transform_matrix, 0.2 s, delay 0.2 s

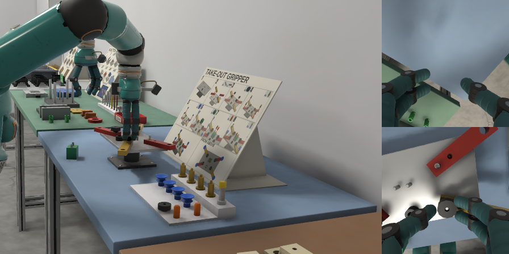R 466 -117 952, 0 1 -100, -3 -100 -1, 24, tips 0 -21 145, 12 20 147, -12 21 147. L 392 335 1005, 0 0 -100, -78 -63 0, 41, tips 0 30 145, 12 -29 146, -12 -29 146. Base. Camera 250 -1367 1217, 29 94 -19, 96 -29 5
right matrix: 1.000 -0.027 0.004 0.466 -0.027 -1.000 0.009 -0.117 0.004 -0.009 -1.000 0.952; gripper: 0.024; thumb: 0.000 -0.021 0.145; index: 0.012 0.020 0.147; middle: -0.012 0.021 0.147
left matrix: 0.627 -0.779 -0.004 0.392 -0.779 -0.627 0.002 0.335 -0.004 0.002 -1.000 1.005; gripper: 0.041; thumb: 0.000 0.030 0.145; index: 0.012 -0.029 0.146; middle: -0.012 -0.029 0.146
base: 0.000 0.000 0.000

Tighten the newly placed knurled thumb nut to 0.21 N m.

right matrix: 0.983 0.182 0.002 0.466 0.182 -0.983 0.009 -0.117 0.004 -0.008 -1.000 0.951; gripper: 0.030; thumb: 0.000 -0.024 0.145; index: 0.012 0.024 0.146; middle: -0.012 0.024 0.146
left thumb: 0.000 0.029 0.146; middle: -0.012 -0.028 0.147
